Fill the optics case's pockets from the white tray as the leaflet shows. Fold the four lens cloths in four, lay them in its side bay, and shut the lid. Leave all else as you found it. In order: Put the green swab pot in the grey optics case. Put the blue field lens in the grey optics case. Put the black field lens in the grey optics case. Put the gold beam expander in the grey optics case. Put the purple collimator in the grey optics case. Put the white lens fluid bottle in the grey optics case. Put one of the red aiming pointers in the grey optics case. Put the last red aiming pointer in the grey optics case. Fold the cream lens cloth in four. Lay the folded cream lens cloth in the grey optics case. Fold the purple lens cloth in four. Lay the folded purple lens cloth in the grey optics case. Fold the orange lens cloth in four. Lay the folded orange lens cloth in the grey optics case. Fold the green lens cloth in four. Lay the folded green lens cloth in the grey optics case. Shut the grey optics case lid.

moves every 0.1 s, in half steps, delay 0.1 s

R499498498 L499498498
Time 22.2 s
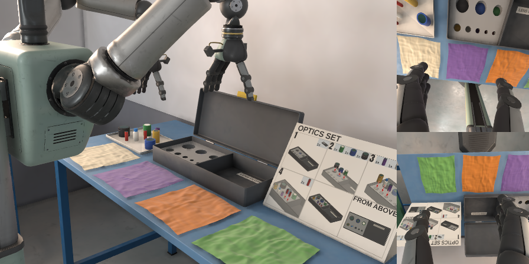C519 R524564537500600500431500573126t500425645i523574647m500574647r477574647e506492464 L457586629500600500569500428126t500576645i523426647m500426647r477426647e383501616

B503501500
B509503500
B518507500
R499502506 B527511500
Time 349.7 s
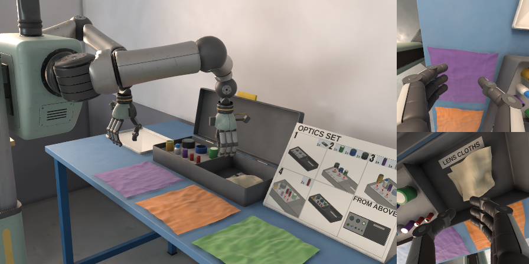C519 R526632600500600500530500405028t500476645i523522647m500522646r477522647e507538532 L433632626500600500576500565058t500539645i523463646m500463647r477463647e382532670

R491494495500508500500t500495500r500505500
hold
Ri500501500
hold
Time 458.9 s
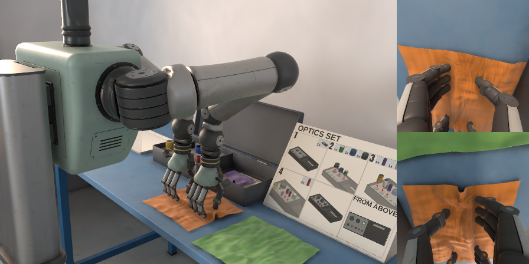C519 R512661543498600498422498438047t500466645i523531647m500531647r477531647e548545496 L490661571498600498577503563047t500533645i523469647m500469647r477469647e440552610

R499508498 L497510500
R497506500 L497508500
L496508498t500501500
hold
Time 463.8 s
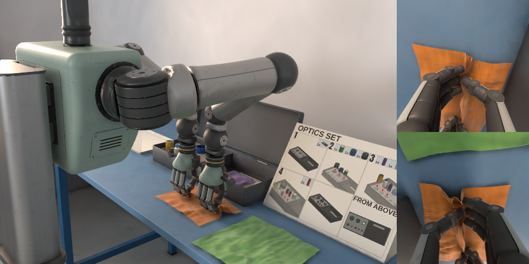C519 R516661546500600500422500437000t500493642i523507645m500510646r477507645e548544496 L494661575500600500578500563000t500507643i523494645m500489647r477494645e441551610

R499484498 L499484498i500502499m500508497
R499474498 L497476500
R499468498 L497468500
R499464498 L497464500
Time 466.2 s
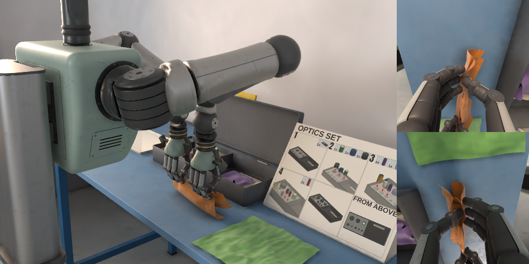C519 R510646541506600504422507438000t500493642i523507645m500510646r477507645e548534493 L487647570505600504577494563000t500507643i523495645m500489647r477494645e436542612

R476520478506500495500e494510512 L474520480505500494500
R476520478505500494500 L476520478505500494500
R474518480505500494500 L474520480505500494500
R474520480505500494500 L474518480505500494500
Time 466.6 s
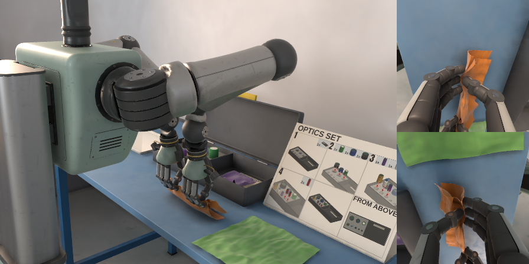C519 R505651537510599508423513438000t500493642i523507645m500510646r477507645e547536497 L482651565510599508577487563000t500507643i523495645m500489647r477494645e437546612

R474520480505500494500 L476520478505500494500
R476520478505500494500 L476520478507500492500
R476520478507500492500 L474518480507500492500e520514490
R476520478505500494500 L474518480506500495500
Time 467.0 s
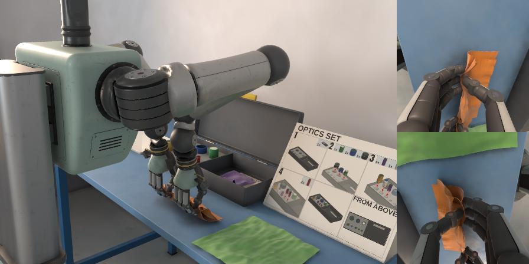C519 R499656532516598513424520439000t500493642i523507645m500510646r477507645e543542504 L476656561516598513576480562000t500507643i523495645m500489647r477494645e440550610

R474518480504500495500 L474520480505500496500
R478514482504500495500 L478516482502500496500
R483512485 L485510487
R490506490 L488506491
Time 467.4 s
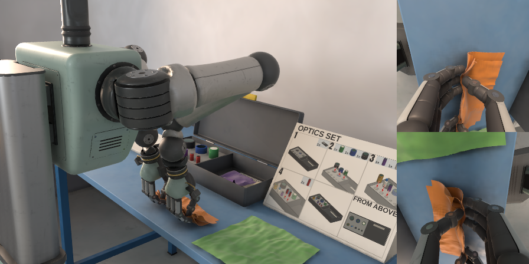C519 R495660529519597515424524439000t500493642i523507645m500510646r477506645e539546510 L472660557519597515575476561000t500507643i523495645m500489647r477494645e443554608

hold
hold
hold
R498498497t500504499i500498500m500495499r500499500 L498498497t500495498i500501500m500507498r500501500
Rt500499501i500502501m500498500r500502501 Lt500499500i500497501m500503499r500498501
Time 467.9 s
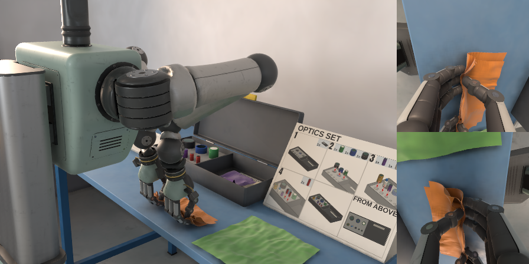C519 R494660528519597515424524439000t500493642i523507645m500510646r477507645e539547510 L471661557518597515575477561000t500507643i523495645m500489647r477494645e444554608

R495498496497500502500t500493502i500506501m500503500r500507501 L495496496498500504500t500507502i500492502m500498500r500493502
R495498496493500508500t500494502i500505501m500502500r500505501 L495496496495500509500t500506502i500494502m500499500r500495502
R496498498490500513500t500490502i500507501m500506500r500507501 L496498495491500512500t500510502i500493501m500495500r500493501
R495500496489500516500t500496501i500503501m500502500r500503501 L496502495490500513500t500504501i500498500m500499500r500498500
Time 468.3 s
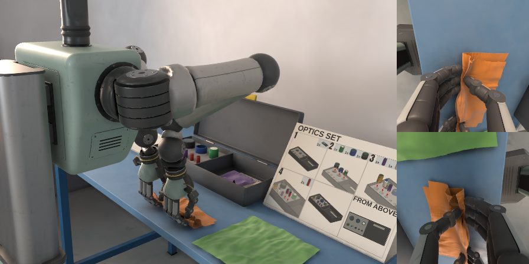C519 R493660527514599510423517438008t500487644i523513646m500513646r477512646e541547507 L470660556513599511577483562007t500513645i523488647m500488647r477488647e442554609

R492502493490500513500t500494500i500505500m500505500r500505500 L495502494488500514500t500505500i500496500m500496500r500496500
R490502490490500513500t500498500i500502500m500502500r500502500 L491502492490500513500t500501500i500498500m500499500r500499500
R486502488491500512500t500495500i500504500m500505500r500505500 L484502489492500509500t500504500i500495500m500496500r500495500
R482502486493500508500t500498500i500502500m500502500r500502500 L481502485493500508500t500501500i500498500m500499500r500498500
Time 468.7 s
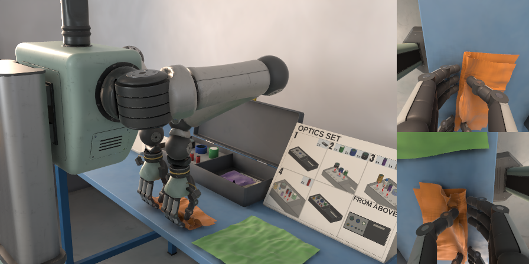C519 R492661526505600503422506438016t500482645i523516647m500516646r477516646e544547503 L469661555504600504578494563013t500516645i523486646m500485647r477486647e440554610

R478500482t500495500i500505500m500504500r500505500e496502505 L478500482t500505500i500496500m500496500r500495500
R477498480t500498500i500502500m500501500r500502500e493500511 L477498480498500501500t500502500i500499500m500499500r500499500e506498495
R477496480t500494500i500505500m500504500r500505500e493500511 L477496480t500505500i500496500m500496500r500496500e506496498
R479494483t500497500i500502500m500502500r500502500e496502505 L479492483t500501500i500499500m500498500r500499500
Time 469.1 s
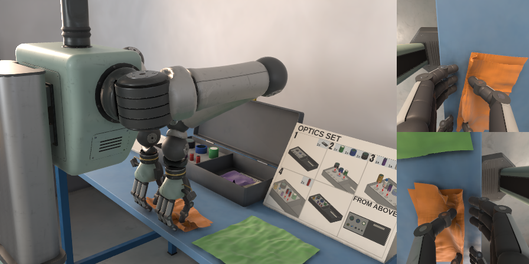C519 R487661522502600501422503437024t500478645i523520647m500520646r477520646e543548504 L464661551502600501578498563020t500520645i523482646m500482647r477482647e441555610

R485488487498500501500t500495500i500505500m500505500r500504500e500494503 L485486487t500504500i500496500m500495500r500496500
R491476492t500498500i500502500m500502500r500502500e502482496 L492476493498500501500t500501500i500499500m500498500r500499500
R498466501500500503500t500496500i500504500m500505500r500505500e506470488 L502468499497500502500t500504500i500495500m500496500r500496500
R506462505498500504500t500498500i500501500m500502500r500502500 L506464505498500504500t500501500i500499500m500499500r500499500
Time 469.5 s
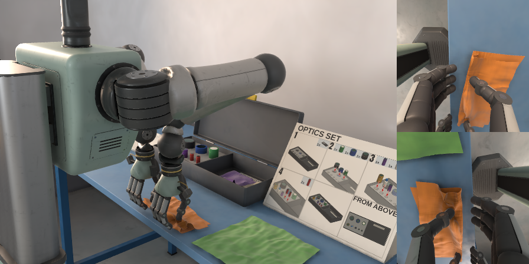C519 R485658520501600501422502437031t500474645i523524647m500523647r477524646e543546505 L462658549501600500578499563026t500522645i523479647m500479647r477479647e441553610

R519456515t500495500i500504500m500505500r500505500 L518454514t500504500i500496500m500496500r500496500
R525458519t500498500i500502500m500502500r500501500 L525458519t500501500i500499500m500499500r500499500
R531458524t500496500i500505500m500504500r500504500 L532458526t500505500i500496500m500496500r500496500
R535462529t500499500i500502500m500501500r500501500 L536462530t500501500i500499500m500499500r500499500
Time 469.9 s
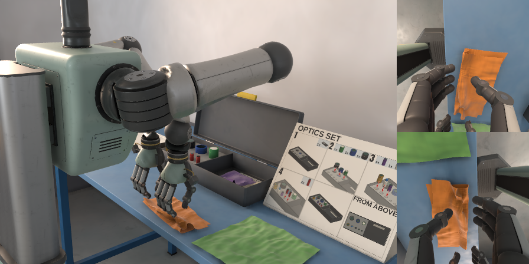C519 R489648524500600500422500437038t500471645i523527647m500527647r477527646e545538500 L466648552500600500578500563031t500525645i523476647m500476647r477477647e438546611

R537468532t500496500i500505500m500504500r500505500 L536468530t500504500i500496500m500496500r500496500
R537474532t500494500i500505500m500506500r500506500 L539474531t500507500i500494500m500494500r500493500
R532482526i500505500 L534484527t500509500i500491500m500491500r500491500
R526488520e501484492 L527488522
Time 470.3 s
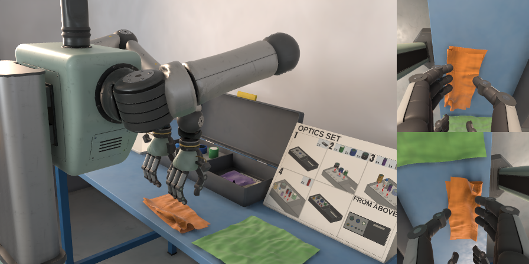C519 R498642531500600500422500437047t500467645i523532647m500532647r477532646e547533493 L475642559500600500578500563041t500530645i523471647m500471647r477471647e435541612

R514494512e499488498 L513494510
Re500498500
L499500498
L499498498
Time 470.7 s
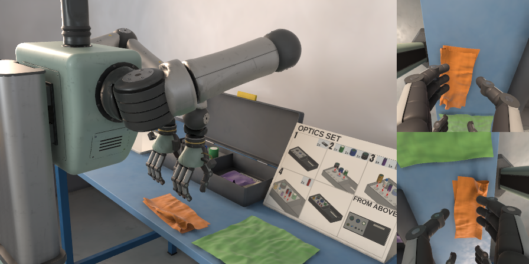C519 R500641533500600500422500437052t500464645i523534647m500534647r477534646e548531492 L478641562500600500578500563052t500535645i523466647m500466647r477466647e435539612

Rt500498500i500502500m500502500r500502500 Lt500501500
R497500500500508500500 L494498502
R494500502499516498500 L489496509
R491502505499524498500t500497500i500502500m500502500r500502500 L484494515
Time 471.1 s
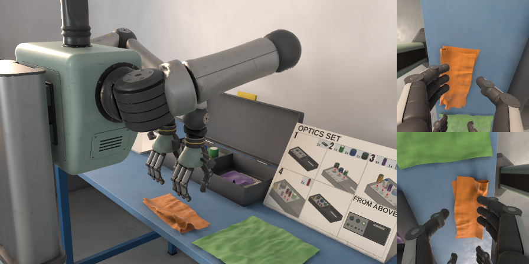C519 R500641533500600500420500441054t500463645i523535647m500535647r477535646e548531492 L477641562500600500578500563052t500536645i523466647m500466647r477466647e434539612

R489502506500530500500t500498500 L481494517
R490502503500532500500t500496500i500503500m500503500r500503500 L481492517
R490502503500532500500t500498500i500502500m500502500r500502500 L482492519e476486508
R490502503500534500500t500496500i500504500m500504500r500504500 L482492519e475488510
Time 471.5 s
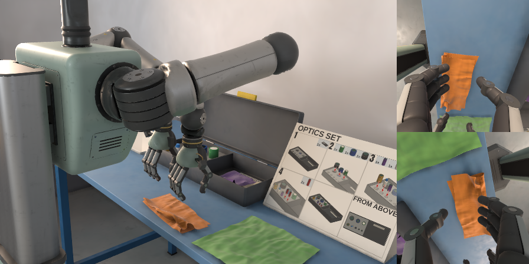C519 R498642535500600500407500463060t500460645i523538647m500538647r477538646e547533495 L473639567500600500578500563052t500536645i523466647m500466647r477466647e428537615

R491502505500534500500t500499500i500502500m500502500r500502500 L481492517
R491502505500532500500t500496500i500504500m500504500r500504500 L481494517
R488502504500532500500t500498500i500501500m500501500r500501500 L482494519
R488504504502532499500t500496500i500504500m500504500r500504500 L481492517
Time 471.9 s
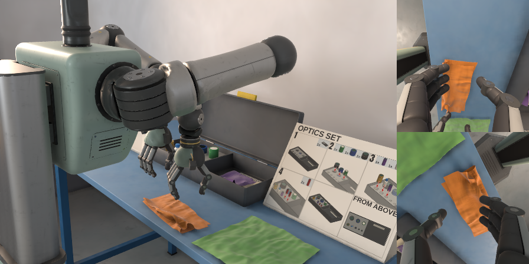C519 R496643536500600499401500488065t500458645i523541647m500541647r477541646e546535497 L469638571500600500578500563052t500536645i523466647m500466647r477466647e422537618

R490504503502532499500 L481492517
R490504503500534500500t500497500 L481492517
R491504505500534500500 L481492517
R489506506500532500500 L481494517
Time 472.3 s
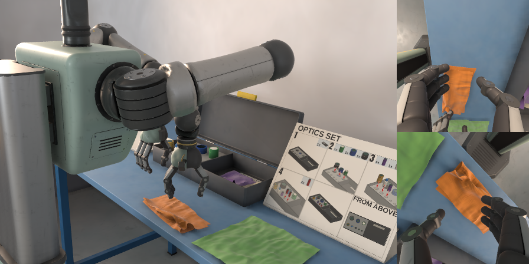C519 R494644537500600500401500513071t500455645i523544647m500544647r477544646e546538499 L465637576500600500578500563052t500536645i523466647m500466647r477466647e415536620

R489510506500532500500e493508513 L481494517
R489512506500532500500 L482492519
R488512507500532500500 L482492519
R488512507500532500500 L481492517
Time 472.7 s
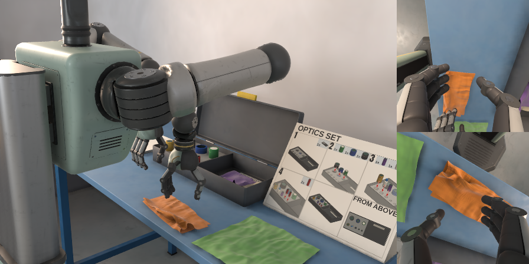C519 R492646539500600500407500537071t500455645i523544647m500544647r477544646e544540502 L461636580500600500578500563052t500536645i523466647m500466647r477466647e408536621

R489512506501532502500 L481492517
R489512506501532502500 L481492515
R489512506500532500500 L481492515
R486512505502534499500 L482492516
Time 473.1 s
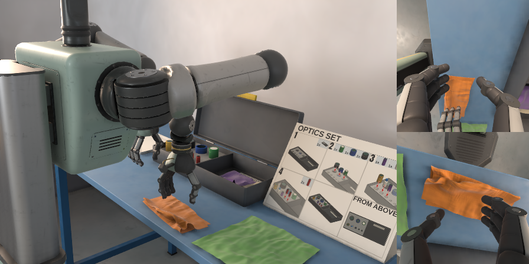C519 R490649541499600500419500559071t500455645i523544647m500544647r477544646e543545504 L457634584500600500578500563052t500536645i523466647m500466647r477466647e401535622

R486512505502534499500 L481492517e473492501
R488512507500532500500 L481492517
R489512506501530502500 L482492516
R492510503501524502500 L486494511
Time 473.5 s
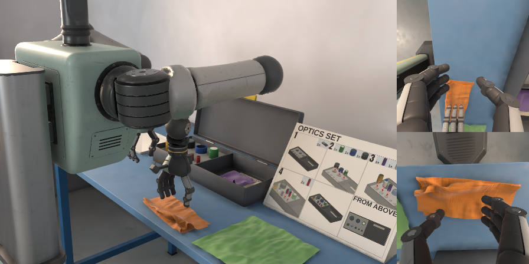C519 R487652543499600501436499577071t500455645i523544647m500544647r477544646e542549506 L453633589500600500578500563052t500536645i523466647m500466647r477466647e394534623

R494506502500518500500 L491496507
hold
L499498498
hold
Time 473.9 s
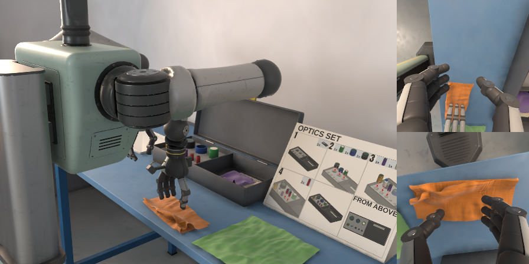C519 R486653543499600501443499582071t500455645i523544647m500544647r477544646e541550507 L452632590500600500578500563052t500536645i523466647m500466647r477466647e392534623

hold
hold
hold
L499498496
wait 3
R500506497 L500498497
R499512496
R497518492e500506503
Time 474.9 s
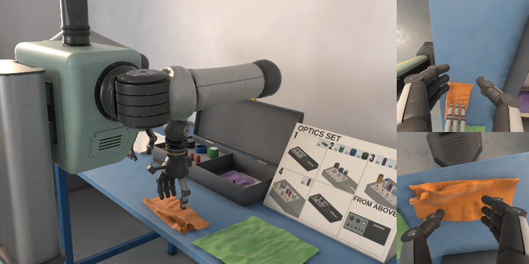C519 R486655543499600500443499582071t500455645i523544647m500544647r477544646e541551507 L452632590500600500578500563052t500536645i523466647m500466647r477466647e392534623

R495520494
R496522495
R498520494
R498516494
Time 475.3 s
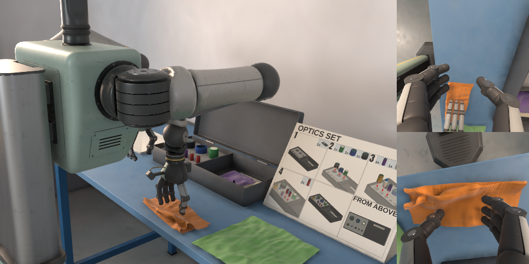C519 R485659543500600500442499582071t500455645i523544647m500544647r477544646e540554508 L452632590500600500578500563052t500536645i523466647m500466647r477466647e392534623

R499514496
R499510496
R499506496
R500502497
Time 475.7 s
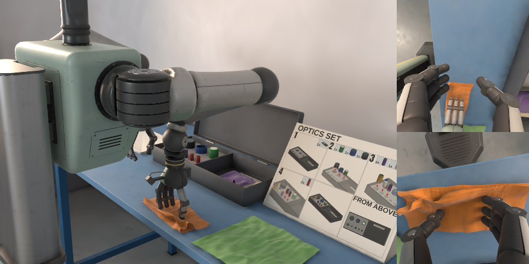C519 R485662542499600501442499582071t500455645i523544647m500544647r477544646e540555508 L452632590500600500578500563052t500536645i523466647m500466647r477466647e392534623

R500502497
hold
hold
R502502496t500502500i500499500m500499500r500499500
R502502493t500507500i500497500m500496500r500496500
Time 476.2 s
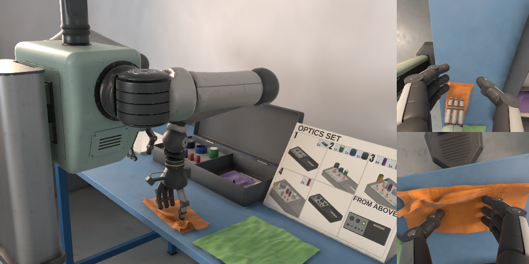C519 R485662542499600501442499582071t500455645i523544647m500544646r477544646e540556508 L452632590500600500578500563052t500536645i523466647m500466647r477466647e392534623

R504502492t500512499i500494500m500494500r500494500
R504500492t500513499i500492500m500493500r500492500
R504502492t500512499i500492500m500492500r500492500
R504502492t500511498i500491499m500491499r500491499
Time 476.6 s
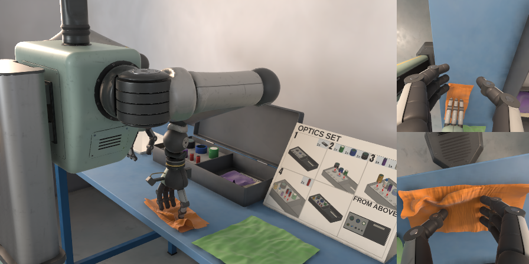C519 R486662542499600501442499582058t500463644i523539647m500539646r477539646e541556507 L452632590500600500578500563052t500536645i523466647m500466647r477466647e392534623

R504502492i500492499m500492499r500492499
R504502492i500493500m500493500r500493500
R504500492t500502500
R504500492t500500501
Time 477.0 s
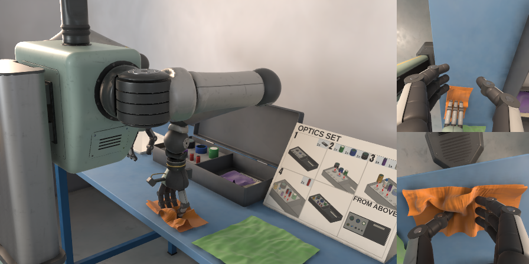C519 R486662541499600501442499582039t500473643i523530646m500530646r477530646e542556506 L452632590500600500578500563052t500536645i523466647m500466647r477466647e392534623

R504500492i500498500
R504500492t500501501i500498500m500498500r500498500
R504502492t500502500i500497500m500497500r500497500
Rt500504500i500497500m500497500r500497500
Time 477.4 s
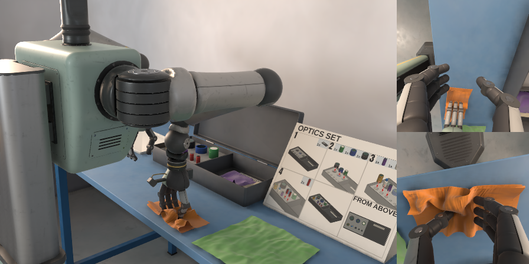C519 R487662540499600501442499582037t500473644i523528646m500528646r477528646e542556506 L452632590500600500578500563052t500536645i523466647m500466647r477466647e392534623

R504500492t500508498i500495499m500495499r500495499
R504500492t500509498i500494499m500494499r500494499
R502500493t500508498i500494499m500494499r500494499
R502500493t500506499i500495500m500495500r500495500
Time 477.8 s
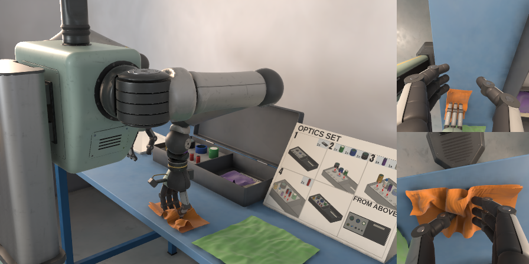C519 R488662539499600501442499582024t500481642i523523645m500523645r477523645e543556505 L452632590500600500578500563052t500536645i523466647m500466647r477466647e392534623

R502500493t500505499i500496500m500496500r500496500
R502500493t500504500i500496500m500496500r500496500
R502500493t500504500i500496500m500496500r500496500
R504500492t500504500i500496500m500496500r500496500
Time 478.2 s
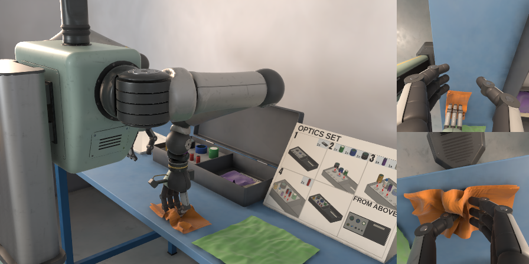C519 R488662538499600501442499582014t500486642i523518645m500518645r477518645e543556504 L452632590500600500578500563052t500536645i523466647m500466647r477466647e392534623

Rt500504500i500496500m500496500r500496500
R504498495t500504500i500496500m500496500r500496500
R502498493t500504499i500496499m500496499
R502498493t500504499m500496500r500496500
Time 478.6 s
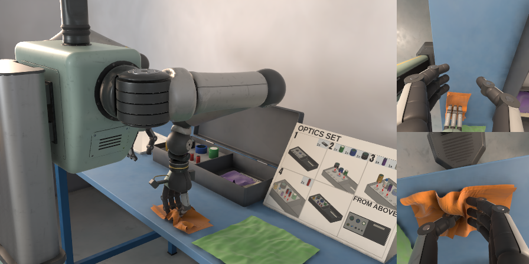C519 R489662537499600501442499582007t500489642i523514645m500514645r477514645e544556504 L452632590500600500578500563052t500536645i523466647m500466647r477466647e392534623

R502498493t500504499i500496500
R502498493i500497500m500497500r500497500
R502498493t500504499i500497500m500497499r500497499
R502498493i500497499m500496499r500497499
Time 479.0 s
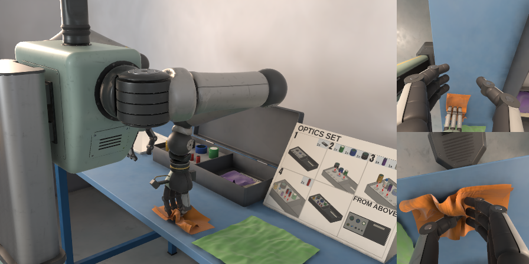C519 R489662536499600501442499582002t500492641i523510645m500512645r477511645e544555503 L452632590500600500578500563052t500536645i523466647m500466647r477466647e392534623

R502498493r500497499
Rt500504499
R502498496i500498500m500495499
Rr500498500
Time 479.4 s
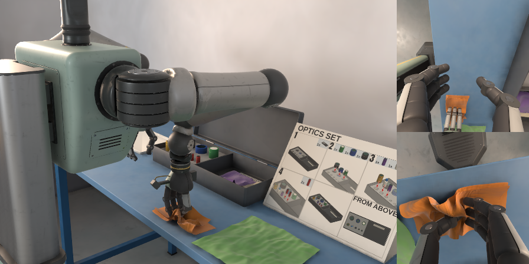C519 R490662536499600501442499582001t500493641i523509645m500512646r477509645e545555502 L452632590500600500578500563052t500536645i523466647m500466647r477466647e392534623

Ri500498500r500497500
Rt500505498i500497499
Rm500494498r500497499
Rr500497499
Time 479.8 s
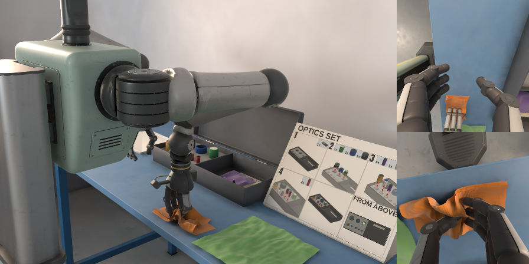C519 R490662536499600501442499582001t500493642i523508645m500511646r477508645e545555502 L452632590500600500578500563052t500536645i523466647m500466647r477466647e392534623

hold
hold
R499490498
R500482497
R500472497
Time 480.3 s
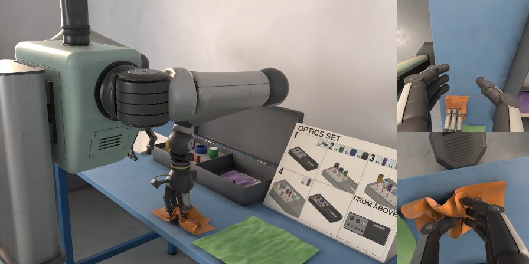C519 R490660535499600500442499582001t500493642i523508645m500511646r477508645e545554502 L452632590500600500578500563052t500536645i523466647m500466647r477466647e392534623

R499466498
R499464498e499472498
R499466496499500498500e498470501 Le502500499
R499464496
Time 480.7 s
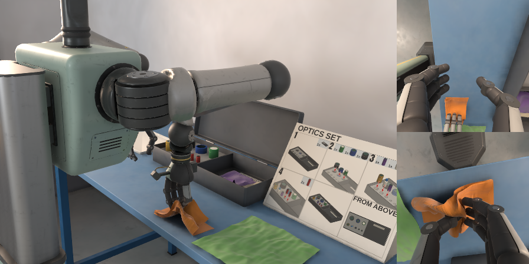C519 R490653535500600500443500582001t500493642i523507645m500511646r477507645e545548501 L452633590500600499578501563052t500536645i523466647m500466647r477466647e392535623

R499462498
R502464499
R504462502
R506460501
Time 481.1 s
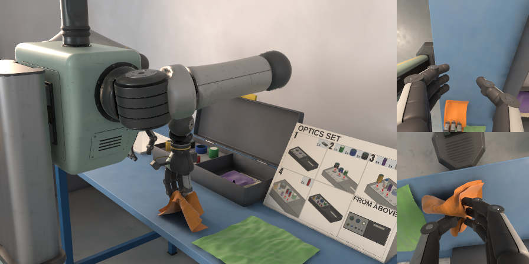C519 R490645536500600500443500582001t500493642i523507645m500511646r477507645e546543500 L452632590500600500578500563053t500536645i523466647m500466647r477466647e392534623

R507456502500498500500
R508458504500496500500e494450492
R509456505500496500500e489438493
R508454507500496500500e491448489
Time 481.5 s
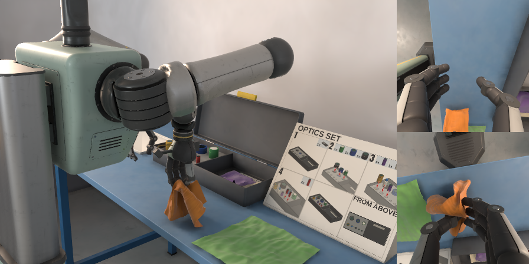C519 R492635537500600500441500580001t500493642i523507645m500511646r477507645e545532498 L452632590500600500578500563053t500536645i523466647m500466647r477466647e392534623

R508456507500496500500
R509464505
R507476502500498500500
R503488500
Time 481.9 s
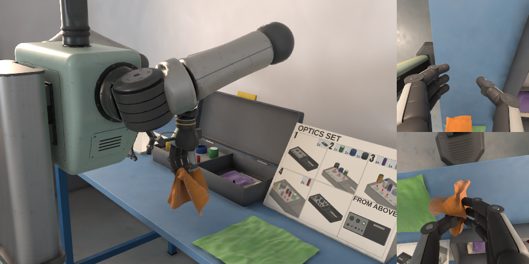C519 R494628539500600500439500579001t500493642i523507645m500511646r477507645e544526495 L452632590500600500578500563053t500536645i523466647m500466647r477466647e392534623

hold
hold
hold
hold
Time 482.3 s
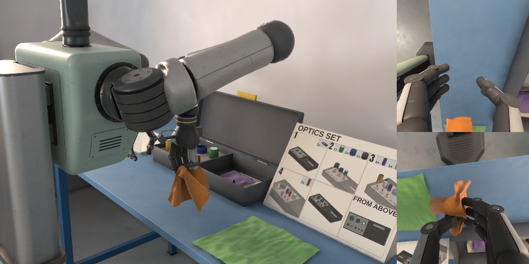C519 R494627539500600500439500579001t500493642i523507645m500511646r477507645e544526495 L452632590500600500578500563053t500536645i523466647m500466647r477466647e392534623

hold
R495504504
R491510512500498500500
R488516517
